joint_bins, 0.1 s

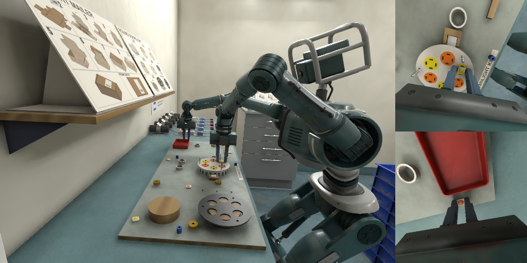R joints 105 40 -121 55 -68 80 -77, 588 -386 27, 0 -1 -100, 100 -6 0, 17. L joints 129 3 -125 100 -51 58 -17, 391 -17 54, 0 1 -100, -100 0 0, 23. Torso joints 252. Base. Camera 455 828 392, 5 -97 -25, -100 -6 3

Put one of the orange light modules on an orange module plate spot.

128 128 128 128 128 128 128 21 128 128 129 128 128 129 128 73 128 128 128 128
